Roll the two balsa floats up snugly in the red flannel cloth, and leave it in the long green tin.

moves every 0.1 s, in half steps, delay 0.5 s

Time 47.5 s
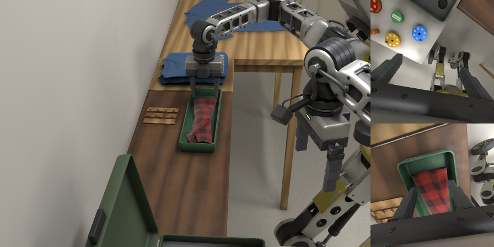C534 R509687577500600500599500486061e569628618 L554633420500600500481500598110e601609373

R500502500498500499495
hold
R503502499500500500495
hold
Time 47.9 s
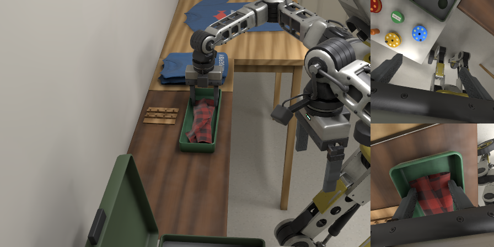C534 R509694577500600501599500486061e568629618 L554633420500600500481500598110e601609373

R502502501499500497496
R502502501499500497500
hold
R502502501500500500495
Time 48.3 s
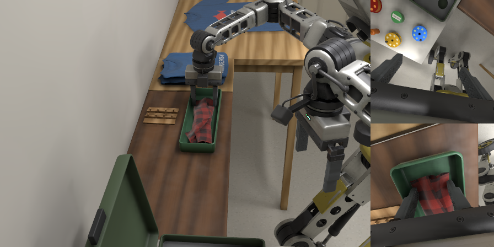C534 R509694577500600500599500486056e568629618 L554633420500600500481500598110e601609373

hold
R501502498500500500495
hold
R502502501499500497497
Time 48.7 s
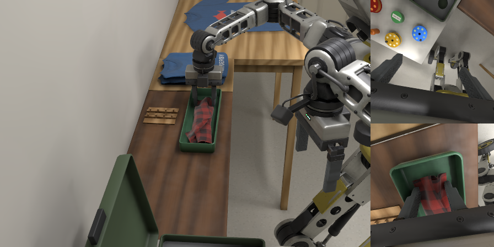C534 R509694577500600500599500486047e568629618 L554633420500600500481500598110e601609373

R502502501
R502498501501500498506
R500476500
R499450497
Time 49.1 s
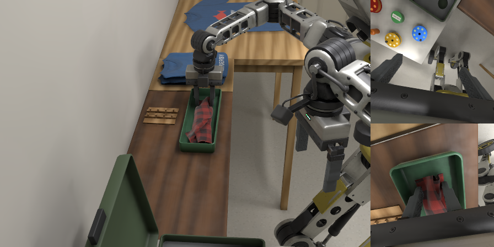C534 R509694577499600500599501486037e569629618 L554633420500600500481500598110e601609373

R500434496498498499500
R499436493498492499500
R494456485500482500500
R491476474500472500500
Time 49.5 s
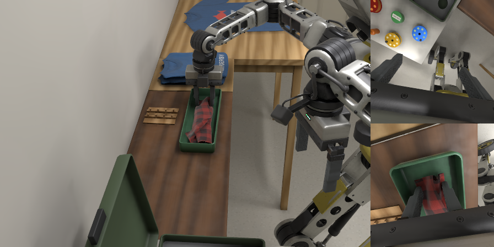C534 R510693577500600500599500487040e568629618 L554633420500600500481500598110e601609373

R488488468500466500500
R487492465500462500495
R488496464500460500500e475482483
R489500462500460500495e474480481
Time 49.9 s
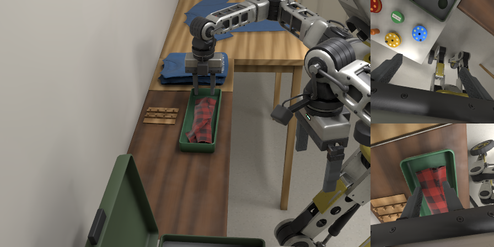C534 R509681577500600500599500489040e568627618 L554633420500600500481500598110e601609373

R488504461500460500500
R489506462500460500495
R488506464500462500500
R488506464500462500495
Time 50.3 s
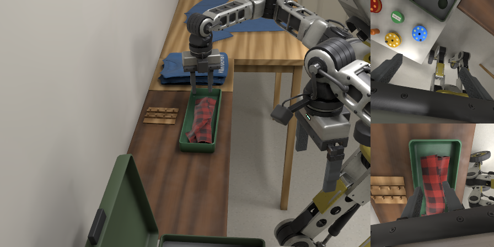C534 R507678570500600500599500513035e564625615 L554633420500600500481500598110e601609373

R488504464498460499500
R488506464498460499497
R489506462499460502500
R491506463500460500500e475490475
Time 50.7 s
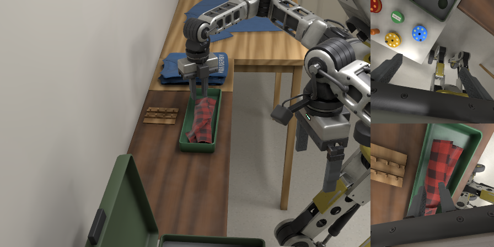C534 R505678562500600501591500542025e558621611 L554633420500600500481500598110e600609374

R490504465500462500500e479488477
R488504464500462500500
R488506464500460500500
R488506464500460500500
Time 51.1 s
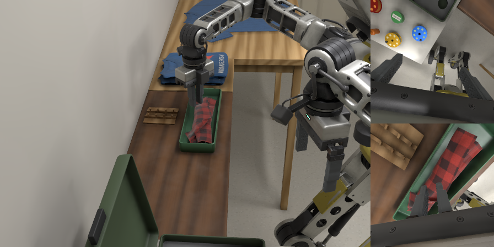C534 R502679554501600500574499567017e552620606 L554633420500600500481500598110e600609374

R489506462500462500500
R489506462499462502500
R490504469497468501500
R494502478500476500500
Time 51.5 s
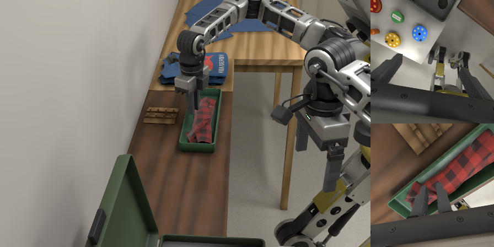C534 R500680546500600500552499586017e546618600 L554633420500600500481500598110e600609374

R498502487500488500500
hold
hold
R497522501
